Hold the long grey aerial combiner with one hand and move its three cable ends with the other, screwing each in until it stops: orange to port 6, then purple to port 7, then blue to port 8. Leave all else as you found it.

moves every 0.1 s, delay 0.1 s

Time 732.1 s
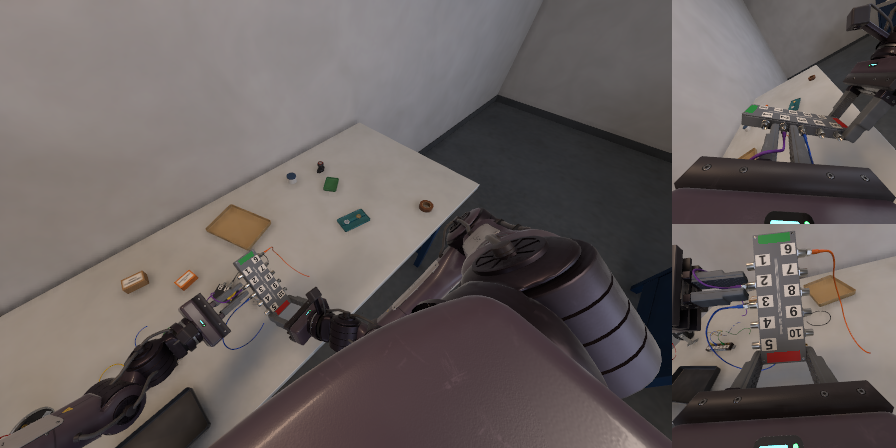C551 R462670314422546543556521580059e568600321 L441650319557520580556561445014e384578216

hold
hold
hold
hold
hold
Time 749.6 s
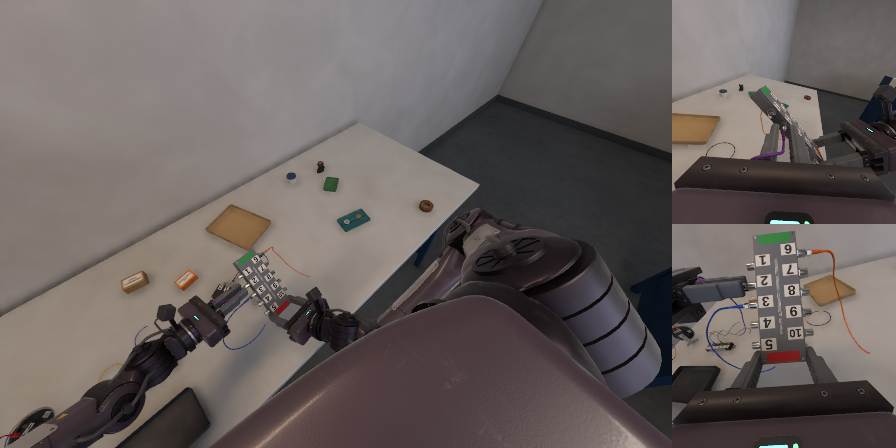C551 R462671314422546543556521580059e568600321 L441650318557520580581502442014e384583210

L500499499529510539500e499491514
L501499499515505521500
hold
hold
hold
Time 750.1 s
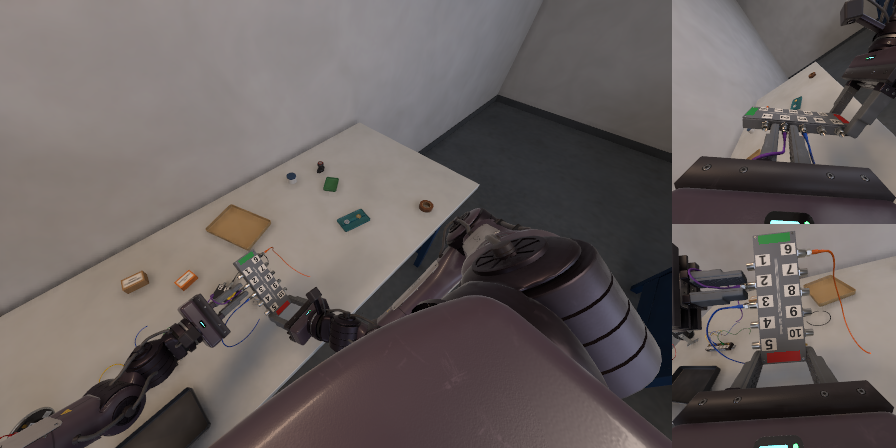C551 R462671314422546543556521580059e568600321 L441650319556520580554564445014e383579215

hold
hold
hold
hold
hold
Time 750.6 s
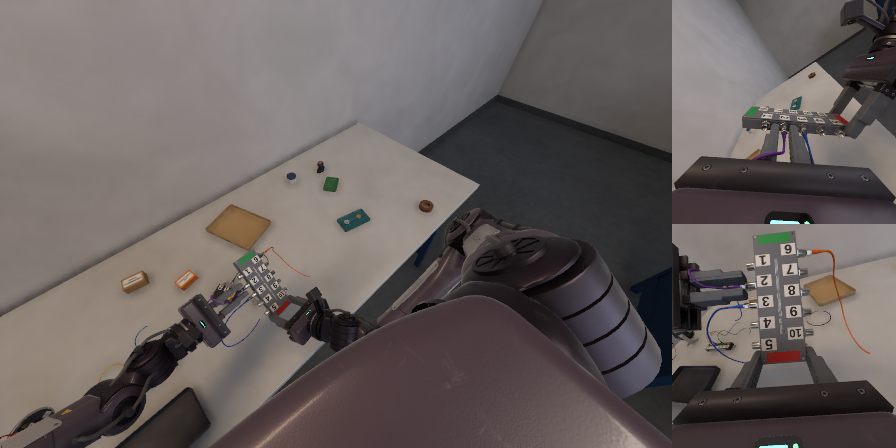C551 R462671314422546543556521580059e568600321 L441650319556520580555563445014e383579215

hold
hold
hold
hold
hold
